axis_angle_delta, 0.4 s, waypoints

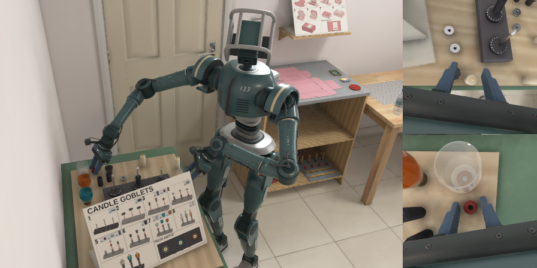R 621 -421 878, 48 -14 -87, -25 -97 2, 38. L 437 25 987, 46 -40 -79, -65 -76 1, 45. Base. Camera 1420 933 2115, -63 -54 -56, -67 75 3

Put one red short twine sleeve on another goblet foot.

right position: 0.0 0.0 -0.1; rotation: -0.62 -0.62 -0.48 0.2; gripper: 1.1
left position: 0.0 0.0 0.0
base: 0.0 0.0 0.0
